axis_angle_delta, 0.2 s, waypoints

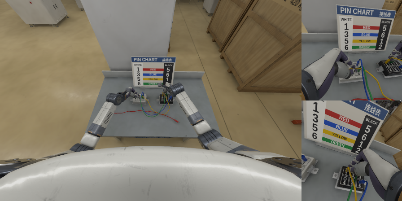R 609 -105 89, 5 28 -96, 98 -18 0, 0, tips 14 40 126, 17 54 126, 7 44 68, -10 41 60, -21 41 54. L 573 101 101, 11 -65 -76, -99 -16 0, 0, tips 15 -34 125, 17 -49 125, 7 -44 68, -10 -42 60, -21 -40 54. Base. Head 0 58. Camera 118 1 749, 53 0 -85, 0 -100 0

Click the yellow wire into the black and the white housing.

right position: -0.1 -0.2 0.0; rotation: -0.71 0.70 -0.13 0.6; gripper: 0.0; thumb: 0.2 1.1 -0.3; index: 0.1 -1.1 -0.4; middle: 0.0 -0.1 -0.1; ring: 0.0 0.1 -0.1; little: 0.0 0.0 -0.1
left position: 0.1 0.0 0.0; thumb: 0.1 -0.8 -0.2; index: 0.1 0.5 -0.2; middle: 0.0 0.0 0.0; ring: 0.0 0.0 0.0; little: 0.0 0.0 0.0
base: 0.0 0.0 0.0
head: -0.1 -0.1
